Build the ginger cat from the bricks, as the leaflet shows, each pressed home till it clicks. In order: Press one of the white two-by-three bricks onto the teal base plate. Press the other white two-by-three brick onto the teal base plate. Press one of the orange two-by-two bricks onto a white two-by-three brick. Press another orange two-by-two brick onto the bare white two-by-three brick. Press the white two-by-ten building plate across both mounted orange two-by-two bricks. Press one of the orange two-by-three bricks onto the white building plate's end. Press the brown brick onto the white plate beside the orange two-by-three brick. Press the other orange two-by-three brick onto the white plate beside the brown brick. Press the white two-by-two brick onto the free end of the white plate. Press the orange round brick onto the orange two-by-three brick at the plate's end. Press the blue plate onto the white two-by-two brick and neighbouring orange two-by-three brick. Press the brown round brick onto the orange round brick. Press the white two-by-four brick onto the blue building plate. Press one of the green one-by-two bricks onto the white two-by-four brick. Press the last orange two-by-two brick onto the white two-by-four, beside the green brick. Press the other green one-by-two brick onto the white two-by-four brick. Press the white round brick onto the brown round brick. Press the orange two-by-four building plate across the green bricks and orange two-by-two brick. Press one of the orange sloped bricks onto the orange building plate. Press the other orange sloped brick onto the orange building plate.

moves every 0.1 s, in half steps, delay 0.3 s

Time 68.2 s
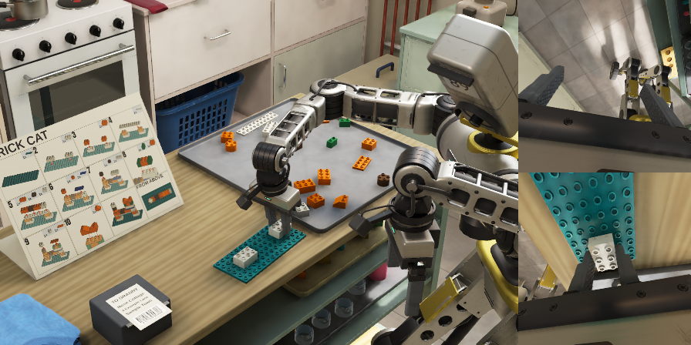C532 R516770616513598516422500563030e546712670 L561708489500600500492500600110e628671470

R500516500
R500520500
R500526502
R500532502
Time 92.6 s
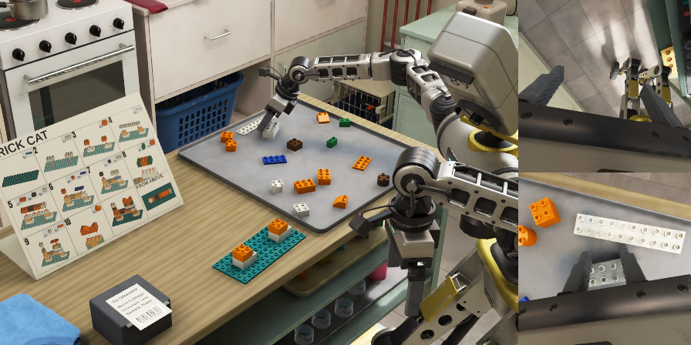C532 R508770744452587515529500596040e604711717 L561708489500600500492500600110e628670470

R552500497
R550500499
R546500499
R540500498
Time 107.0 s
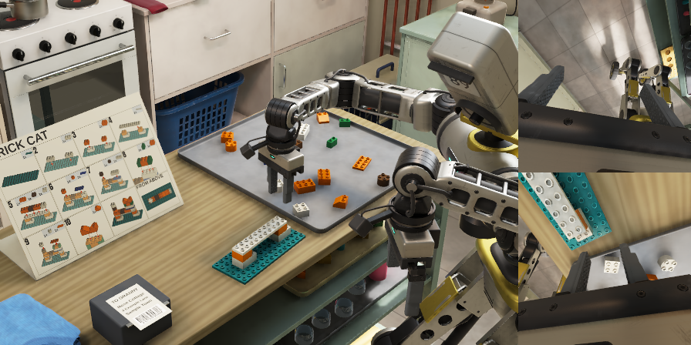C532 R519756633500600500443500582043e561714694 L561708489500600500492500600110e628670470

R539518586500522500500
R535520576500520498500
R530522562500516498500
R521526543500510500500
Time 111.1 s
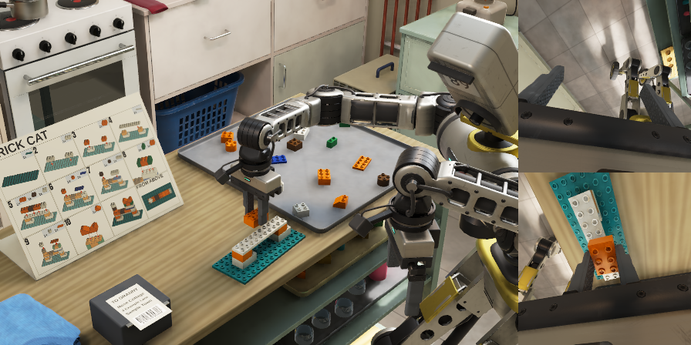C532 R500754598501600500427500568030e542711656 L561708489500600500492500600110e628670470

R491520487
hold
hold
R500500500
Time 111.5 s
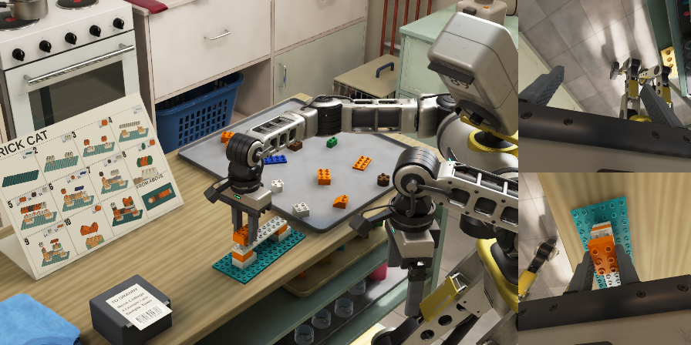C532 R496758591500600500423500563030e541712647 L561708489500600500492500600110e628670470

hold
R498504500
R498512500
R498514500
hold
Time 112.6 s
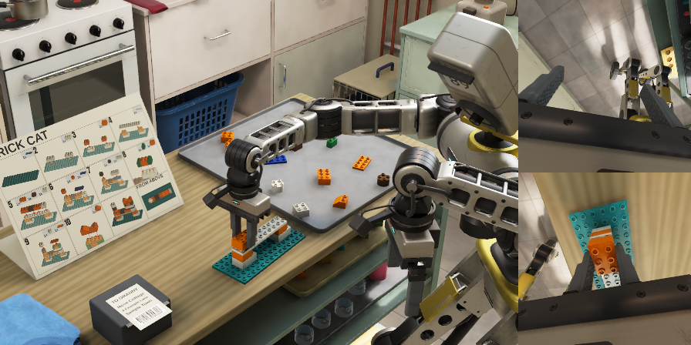C532 R496760591500600500423500564030e541713647 L561708489500600500492500600110e628670470

R500510500
R500514500
R500518500
R500524500
R500528500
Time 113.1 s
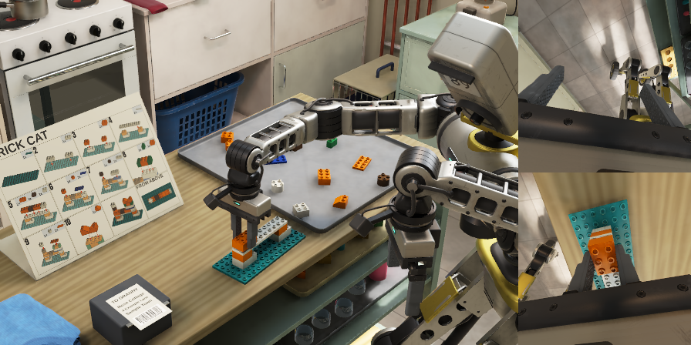C532 R496761590499600500423500563030e541714647 L561708489500600500492500600110e628670470

R500532500
R500534502
R500536502
hold
hold
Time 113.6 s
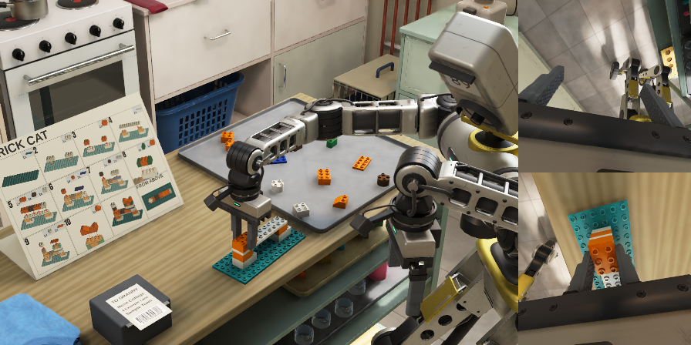C532 R496761590499600500423499563030e541714647 L561708489500600500492500600110e628670470

R500542502
R500546502
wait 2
R500550502
R500554502
hold
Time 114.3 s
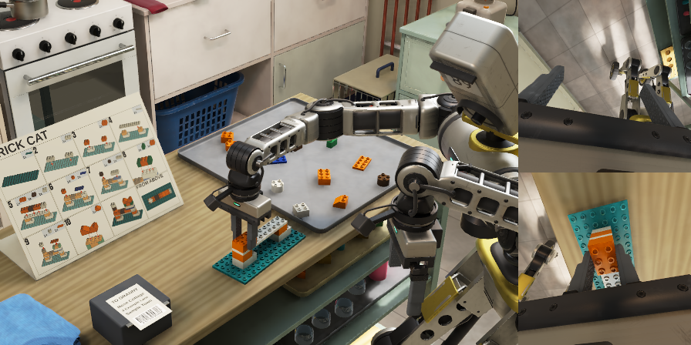C532 R496762590499600500423499563030e541714646 L561708489500600500492500600110e628670470

hold
R500528500
R500506500500500498510
R502502500
R502500500
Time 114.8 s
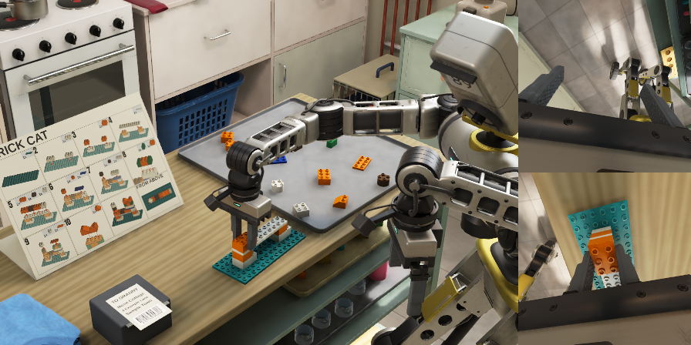C532 R496762590499600500423499563030e541714647 L561708489500600500492500600110e628670470

R500496498
R498494500
R500482500
R500466504
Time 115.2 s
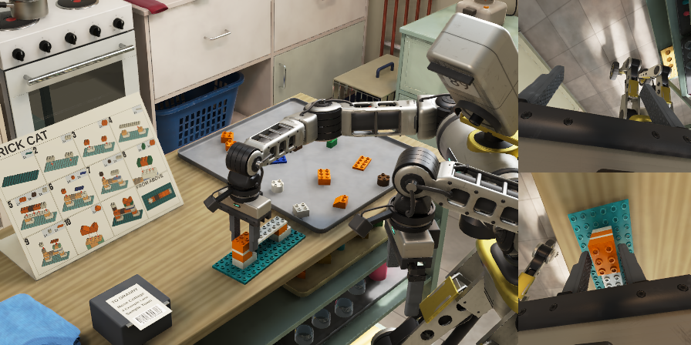C532 R496762590500600500423500563040e541714647 L561708489500600500492500600110e628670470

R505454520
R513452541500502500503
R520468571
R526486593
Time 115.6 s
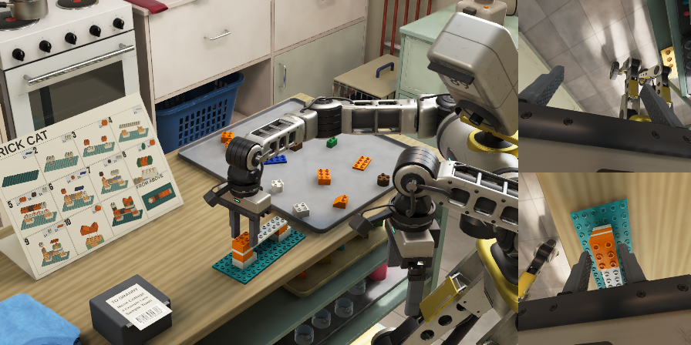C532 R496756591500600500423500563040e541711648 L561708489500600500492500600110e628670470

R528502602
R528508602502502498500
R530510602
R530512602
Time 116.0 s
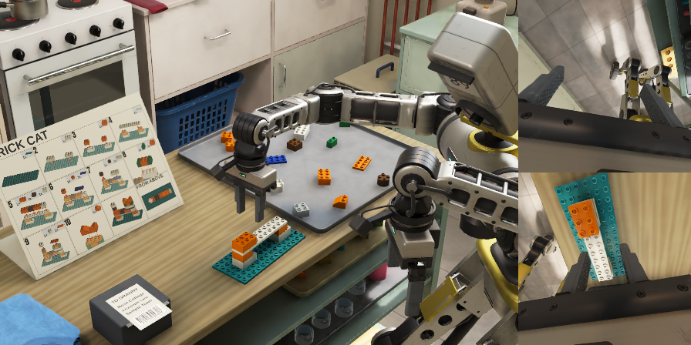C532 R500750608499600500423500564043e545710667 L561708489500600500492500600110e628670470

R528512602
R528512602500502500500
R528510602
R528510602
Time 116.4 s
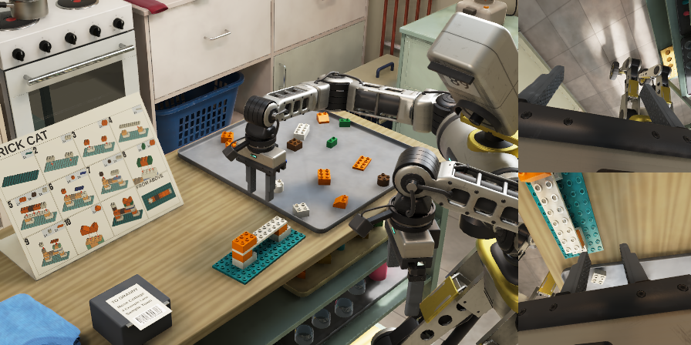C532 R506753631500600500424500565043e554713686 L561708489500600500492500600110e628670470

R528512600500502498500
R528512600
R530510602
R530510602
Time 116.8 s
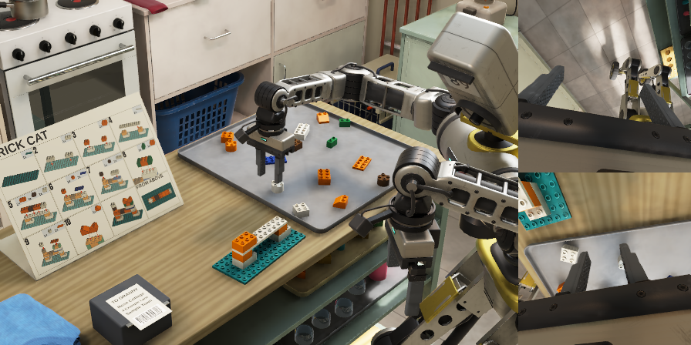C532 R512755653500600500425500566043e568714701 L561708489500600500492500600110e628670470

R528510602500502500500
R528510602
R528510602502502500500
R528512600
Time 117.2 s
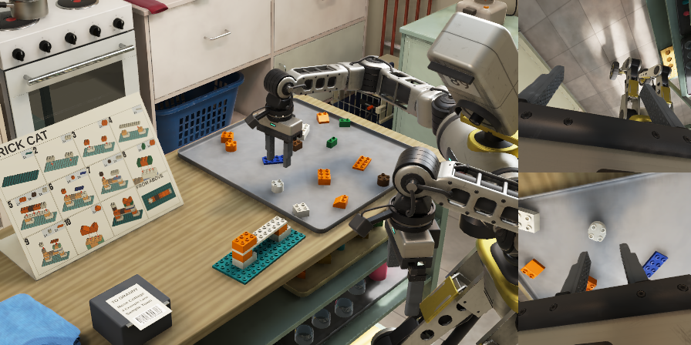C532 R518757676500600500425500566043e583713711 L561708489500600500492500600110e628670470

R528512602
R528510600500502500500
R526512591
R521516575
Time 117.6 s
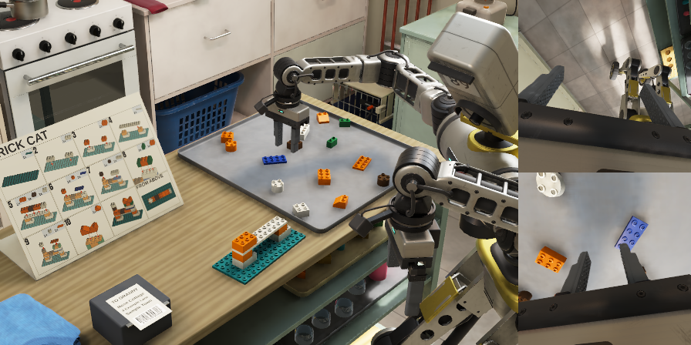C532 R524760699500600500426500567043e595712715 L561708489500600500492500600110e628670470

R515524553
R510526531
R505518516
hold
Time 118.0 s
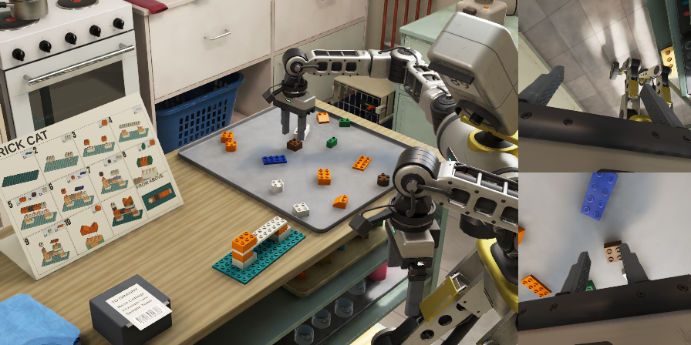C532 R529763717500600500426500568043e601711717 L561708489500600500492500600110e628670470

hold
hold
hold
R498518500500502500500
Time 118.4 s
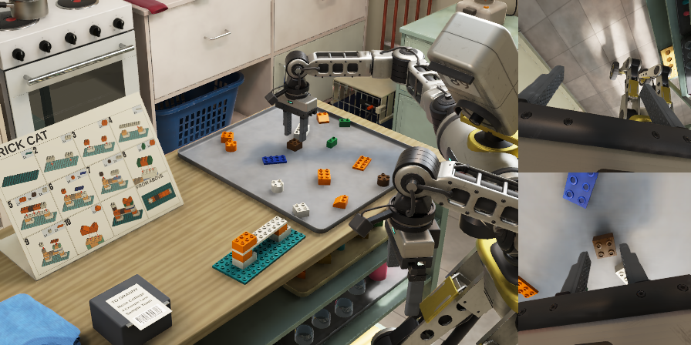C532 R530766720500600500426500568043e602711717 L561708489500600500492500600110e628670470

R498536500
R498536500
R500524500
R500512500
R500504500
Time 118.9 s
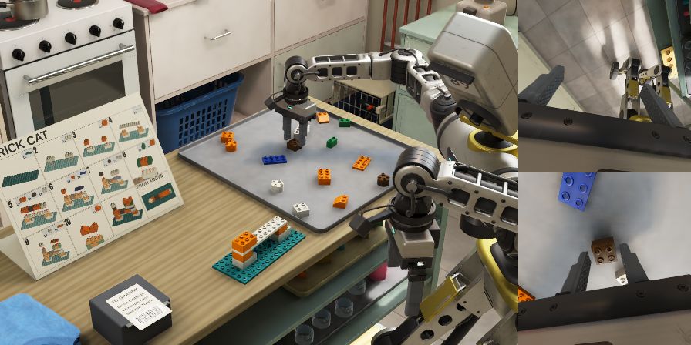C532 R529772720500600500427500568043e601711717 L561708489500600500492500600110e628670470

hold
hold
R500500500500500500460
R500500500500500500460
R500500500500500500469
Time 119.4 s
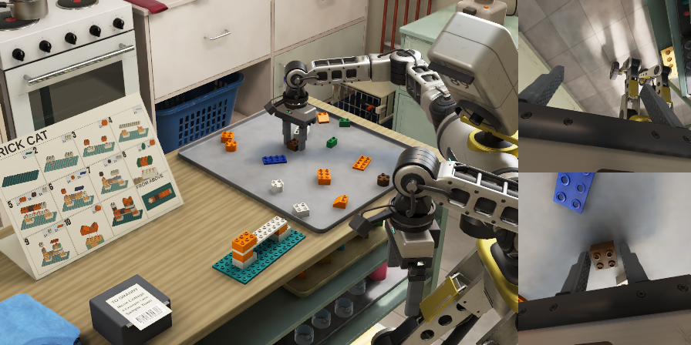C532 R529773720500600500427500568043e601712717 L561708489500600500492500600110e628670470

hold
R500490500
R500472500
R497456486
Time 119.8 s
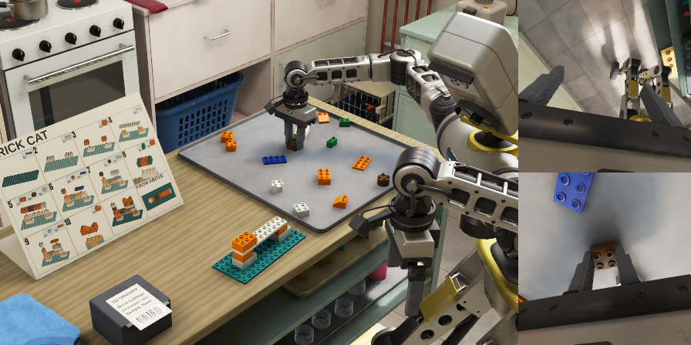C532 R529773720500600500427500568030e601712717 L561708489500600500492500600110e628670470

R492448462
R484456435
R477472411
R474482397500498500500
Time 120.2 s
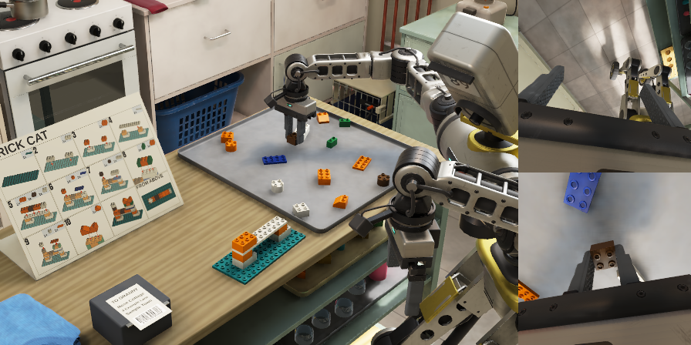C532 R528765717500600500427500568030e601711717 L561708489500600500492500600110e628670470

R474488393e453502489
R474488393500498500500e447500485
R473488391e441502480
R473488391498498500500
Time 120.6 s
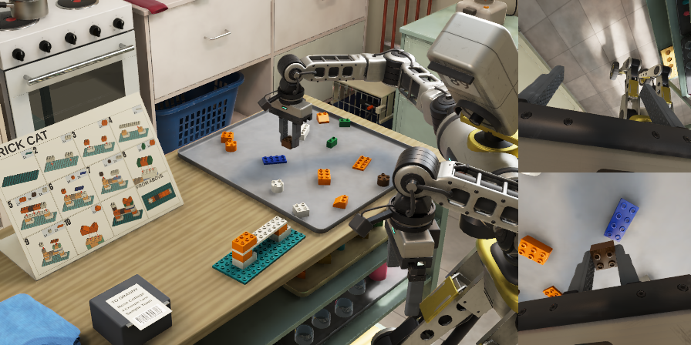C532 R524760695500600501427500568030e593712715 L561708489500600500492500600110e628670470

R474488393
R474488393500498500500
R474488393500498500500
R474488393498498500500
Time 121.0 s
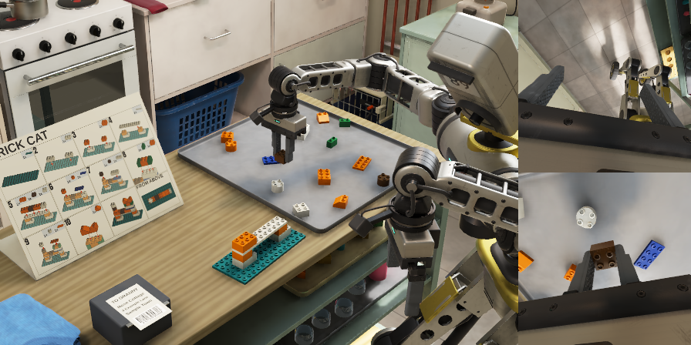C532 R518757671500600500426500567030e579713709 L561708489500600500492500600110e628670470

R474488395
R474488393500498500500
R474488393e436488432
R474488393500498500500
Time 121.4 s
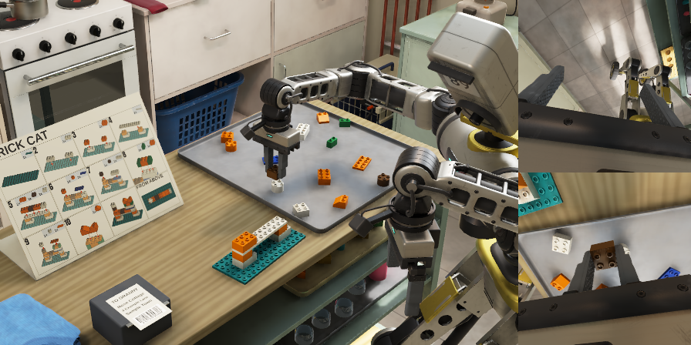C532 R513754648500600500425500566030e564714697 L561708489500600500492500600110e628670470

R474488393
R474490393498498500500
R474490395498498502500
R476494405500498502500
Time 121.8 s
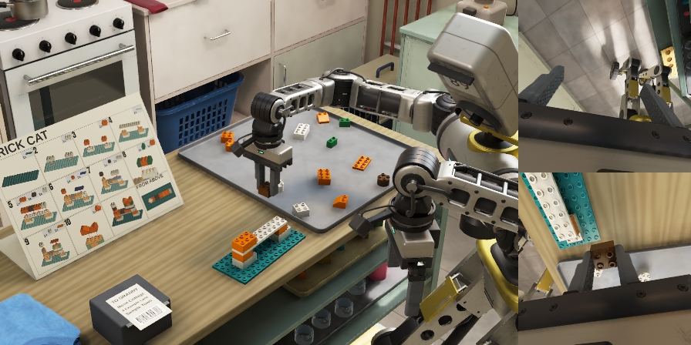C532 R508752624501600501424500565030e550711680 L561708489500600500492500600110e628670470

R479504421
R485514445
R492524468
R497522484498498500500
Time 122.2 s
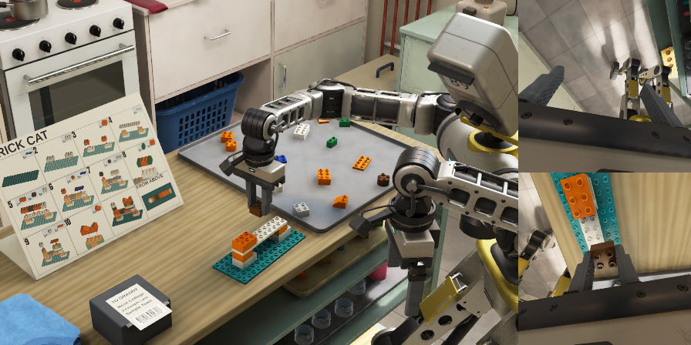C532 R503751603500600501423500564030e543710661 L561708488500600500492500600110e628670470

hold
hold
hold
hold
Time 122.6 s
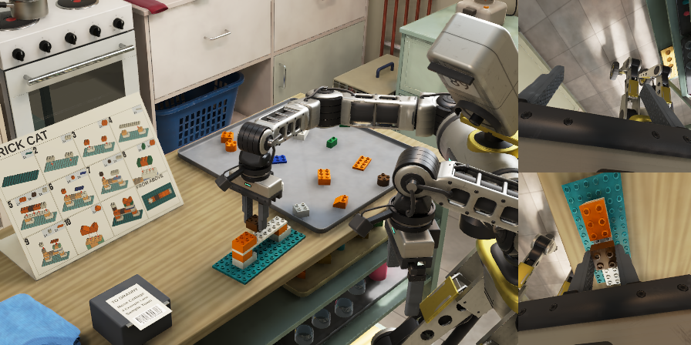C532 R502755598500600500423500563030e542712657 L561708489500600500492500600110e628670470

R500508500
R502518498
R500526498
R498524498
R500516500
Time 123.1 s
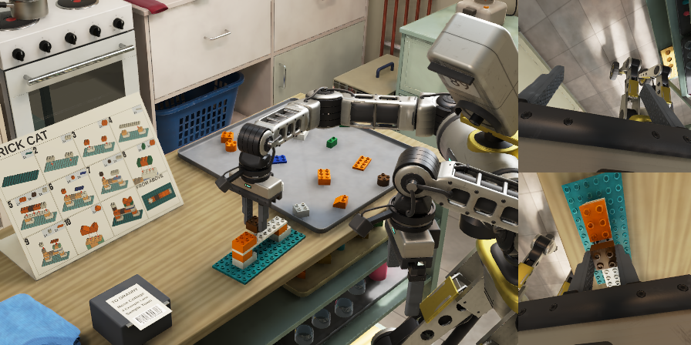C532 R502756598500600500423500563030e542712658 L561708489500600500492500600110e628670470

R500506500
hold
hold
R500500498
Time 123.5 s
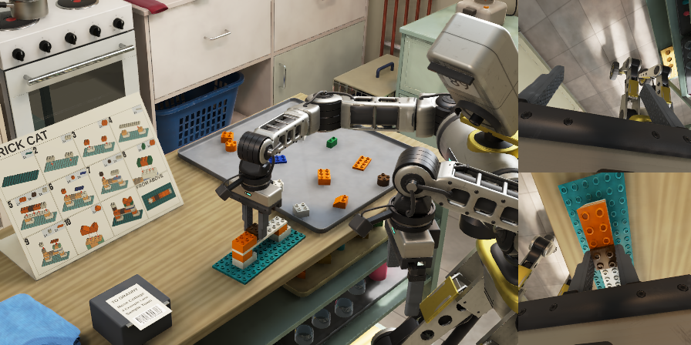C532 R502760598500600500423500563030e542714658 L561708489500600500492500600110e628670470

hold
R500504500
R500508500
R500512500
R500516500
R500522500
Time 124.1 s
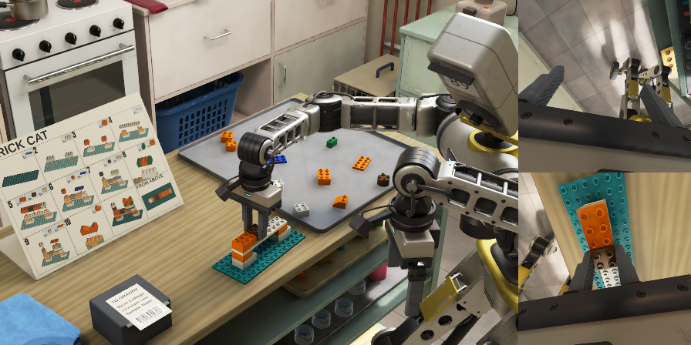C532 R502760598500600500423500563030e542714657 L561708489500600500492500600110e628670470

R502526502
R502530502
R502534502
R502540502
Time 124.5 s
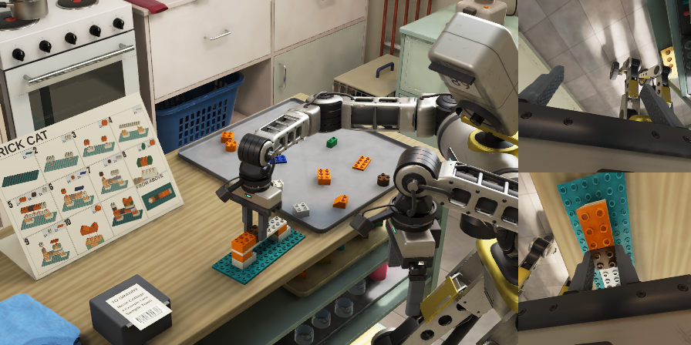C532 R502761598500600500423500563030e542715657 L561708489500600500492500600110e628670470

R502544502
R502546502
hold
hold
R502524502
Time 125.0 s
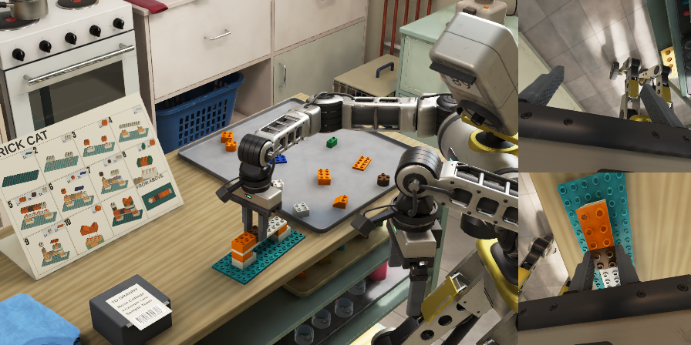C532 R502761598500600500423500563030e542715657 L561708489500600500492500600110e628670470

R500504500502500500510
R500500500
hold
R500498500498500500500
R500496500
R500480500
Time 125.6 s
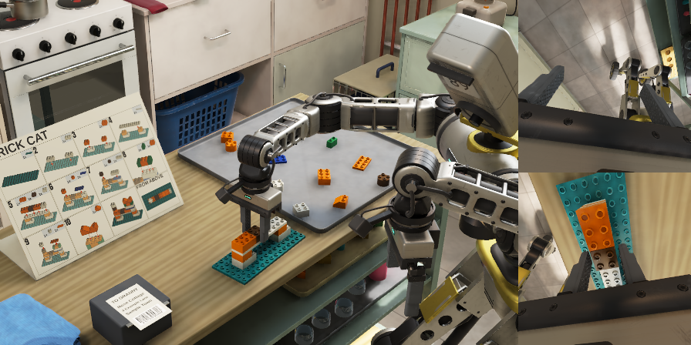C532 R502761598500600501423499563040e542715657 L561708489500600500492500600110e628670470

R502462504
R513454521500496500500
R527456544500490500504
R540474570500484500500
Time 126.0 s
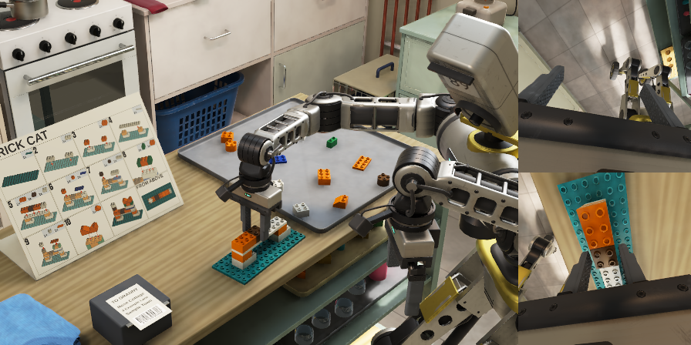C532 R502758598500600500423500563040e542713658 L561708489500600500492500600110e628670470

R553496587502478498500
R558510595500476498500
R558514595500478500500
R558516595500478500500
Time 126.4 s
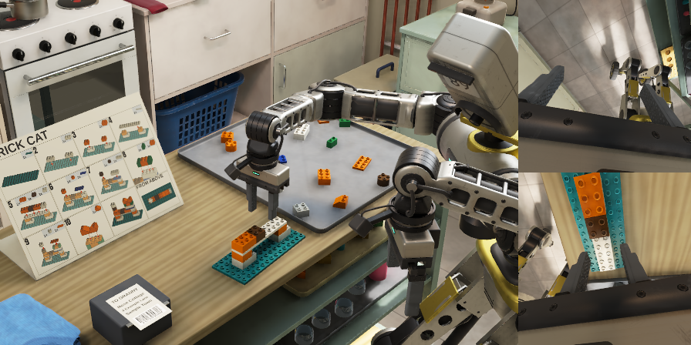C532 R509751610499600500417500556044e547711673 L561708489500600500492500600110e628670470

R558518595502476498500
R556518595502476498500
R556518595500478498500
R558518595500478498500
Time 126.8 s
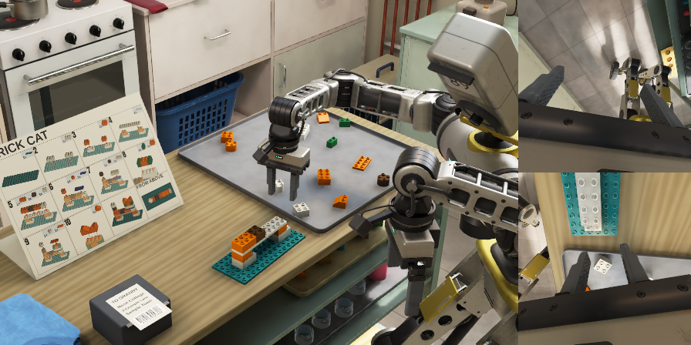C532 R521754631499600500409499541044e560714694 L561708489500600500492500600110e628670470

R558518595500478498500
R556516593500478500500
R556516591502478500500
R551516583502478500500
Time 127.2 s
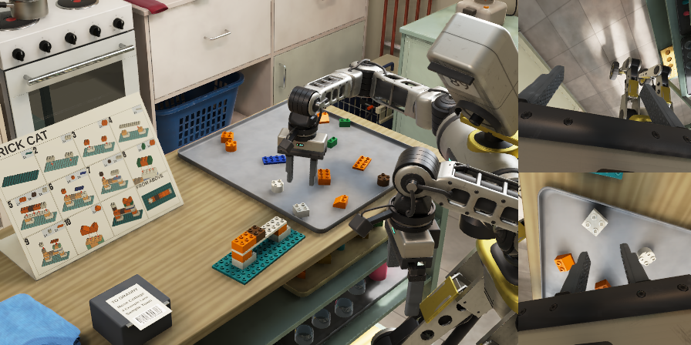C532 R533758652500600500403500524044e581714709 L561708489500600500492500600110e628670470

R542520572500482498500
R529526552500488498500
R518528531500494500500
R507518514500496500500
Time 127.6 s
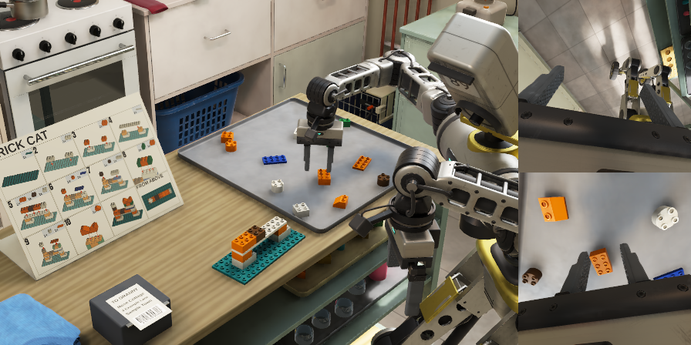C532 R544761671499600500400499508044e602710717 L561708489500600500492500600110e628670470

R502506504
hold
hold
R498520500
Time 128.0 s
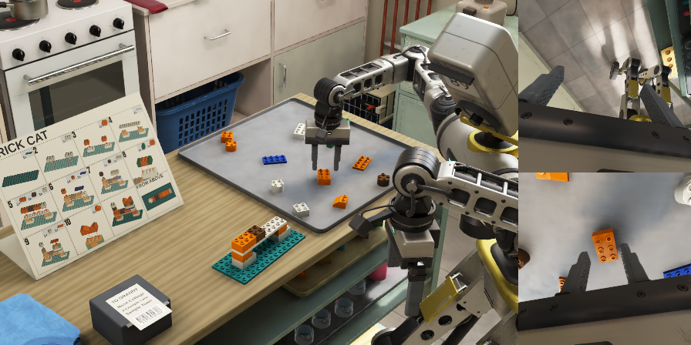C532 R547766677500600500400500503044e607709718 L561708489500600500492500600110e628670470

R496540500
R498538500
R500524500
R500510500
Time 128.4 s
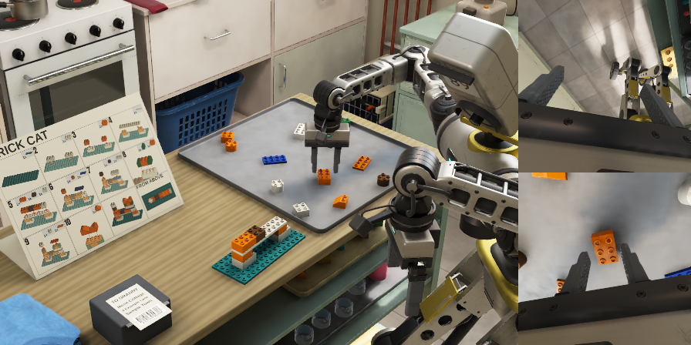C532 R547770677500600500400500503044e607710718 L561708489500600500492500600110e628670470

R500504500
hold
hold
R500500500502500500460
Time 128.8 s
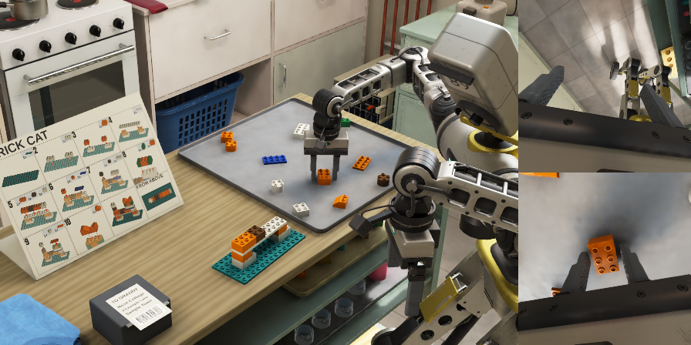C532 R547773677500600500400500503044e607710717 L561708489500600500492500600110e628670470

R500500500502500500460
R500500500500500500469
R500500500
R500496500
R500482500
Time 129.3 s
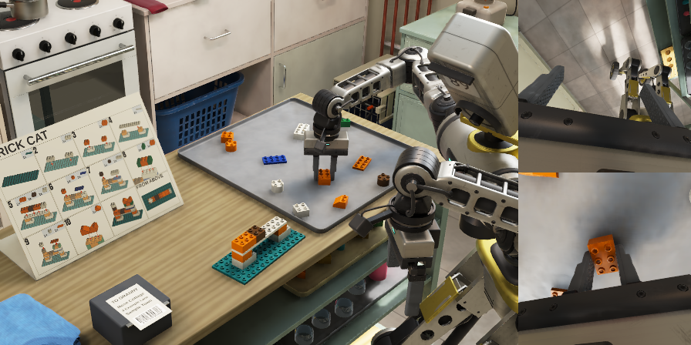C532 R547773677500600501400500503030e606710717 L561708489500600500492500600110e628670470

R498466496500502500500
R491454483500506500500
R480448465500510500500
R466458442500514500500
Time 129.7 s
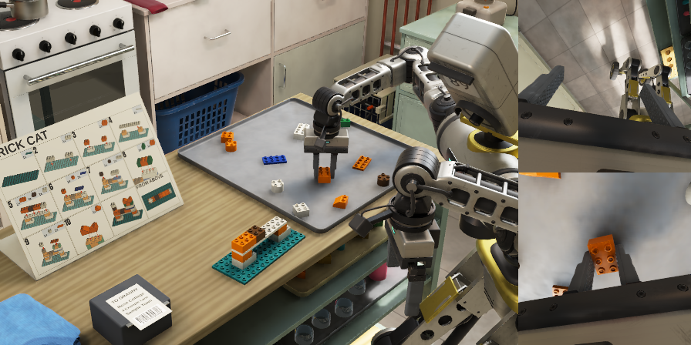C532 R547770677500600500400500504030e606710717 L561708489500600500492500600110e628670470

R455472421500520500500e402514476
R449480411500524500500e394508466
R449482411500524500500e397506458
R451482411500524500500e401508448
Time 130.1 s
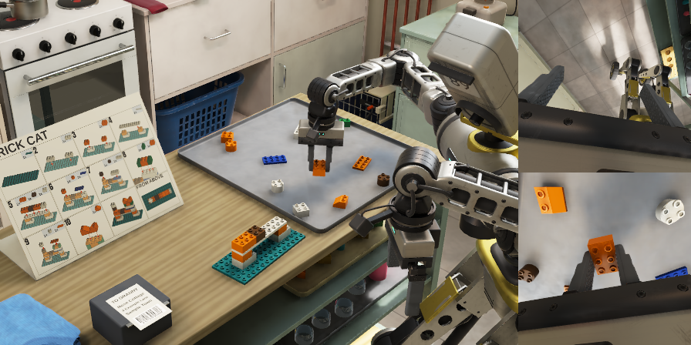C532 R540761665500600500401500515030e592712714 L561708489500600500492500600110e628670470

R449482411500524500500
R449484411500524502500
R449484411500524502500
R450482409498524500500
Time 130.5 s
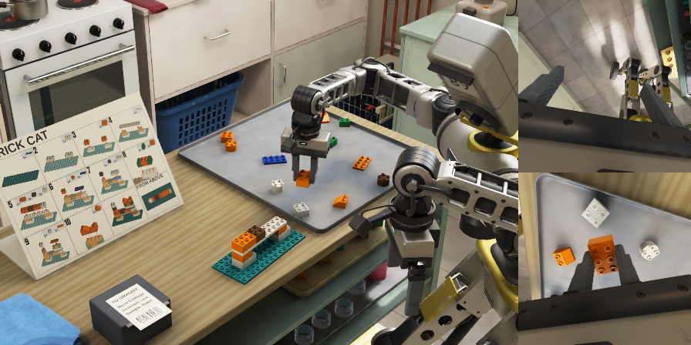C532 R529756645501600501405500533030e570714703 L561708489500600500492500600110e628670470

R451482411498524500500
R451484413500524502500
R451488415500522502500e451478421
R460498428500518502500e466472434 Le500498500
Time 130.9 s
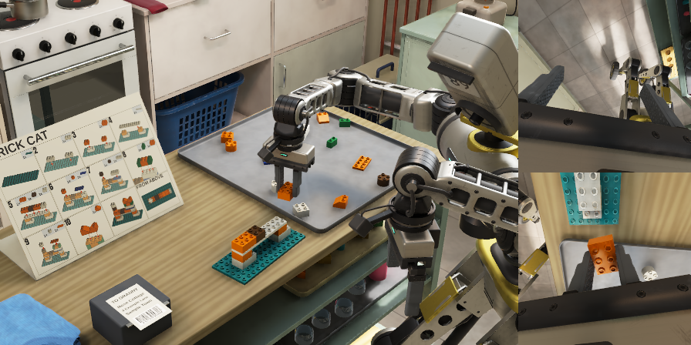C532 R519753625501600501413501550030e554713685 L561708489500600500492500600110e628670470

R469506446498514502500e477484449
R480516465498510502500
R489522483
R496516492500502500500
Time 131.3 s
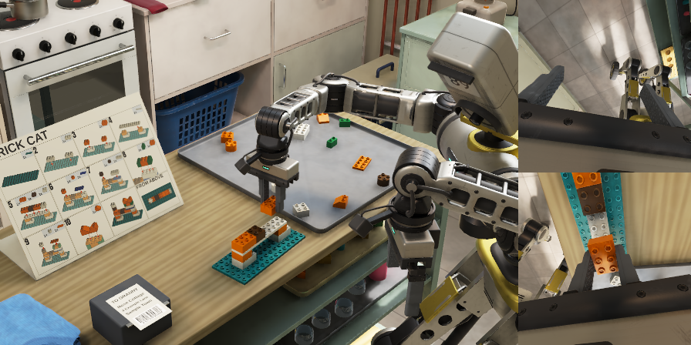C532 R510752609500600501421500561030e546709670 L561708488500600500492500600110e628670470

R498506498
hold
hold
R500508500
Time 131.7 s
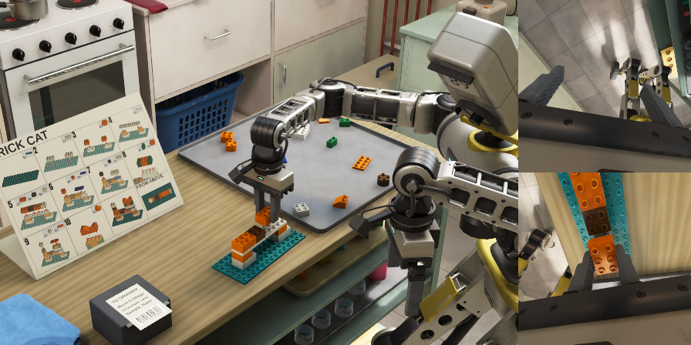C532 R508755606500600501423500564030e545710667 L561708489500600500492500600110e628670470

R500516500
R500524500
R500524498
R500516498
hold
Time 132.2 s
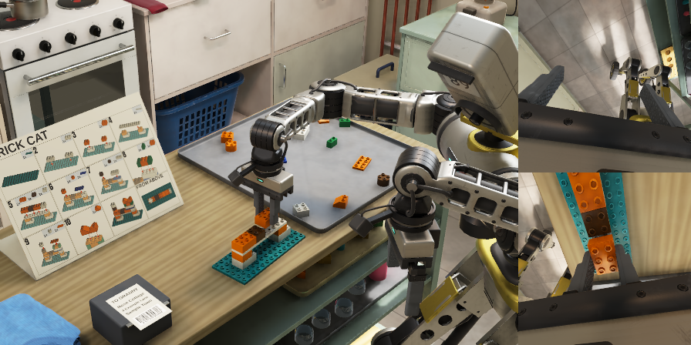C532 R508757606500600501423500563030e545712668 L561708489500600500492500600110e628670470

hold
hold
hold
R498502500
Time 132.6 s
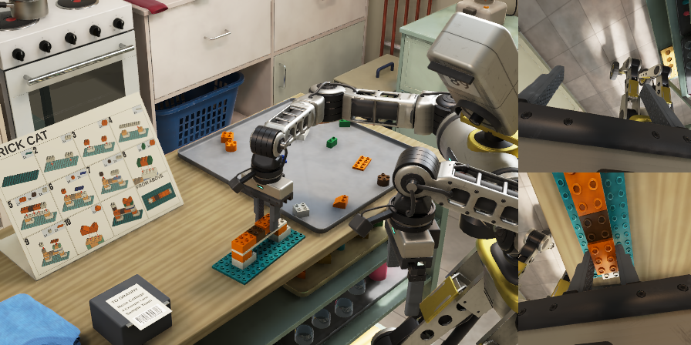C532 R508760606500600501423500563030e545713667 L561708489500600500492500600110e628670470

R498504500
R500508500
R500510500
R502516500
R502520500
R502526502
